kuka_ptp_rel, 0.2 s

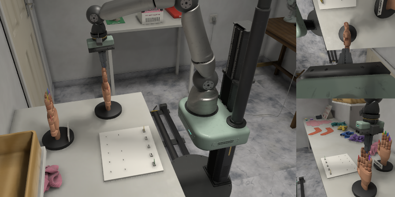R joints 9 13 -8 94 1 76 73, 487 -127 261, -5 0 -100, 100 0 -5, 1. Torso joints 416. Camera 561 989 841, -20 -79 -58, -97 24 0

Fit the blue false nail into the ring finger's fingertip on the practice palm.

GRIP(15.5)
